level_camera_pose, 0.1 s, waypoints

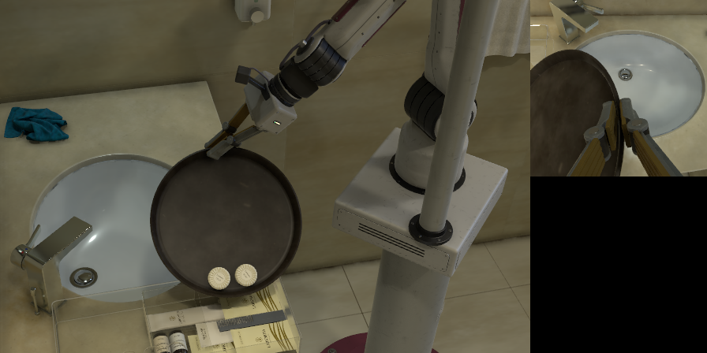R -56 1077 1324, -67 74 -1, -27 -23 93, 6. Camera 2131, 2 65 76, 100 -4 0
R486769581433574499473477593006

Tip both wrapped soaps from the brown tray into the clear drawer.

R484764574430571502469467589000
